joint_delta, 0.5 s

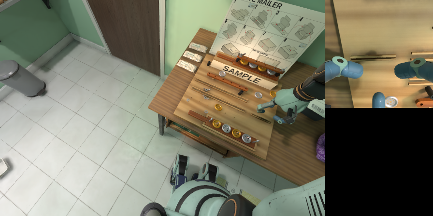R joints 20 11 115 5 45 -70, 374 -141 94, -1 0 -100, 69 72 -1, 45, tips 0 -31 132, 26 15 132, -26 15 132. Torso joints 169. Base. Camera 37 228 615, 39 12 -91, 29 -96 0

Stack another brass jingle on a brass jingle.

R511659248494585518501t500500500i500500500m499500500 B500500500
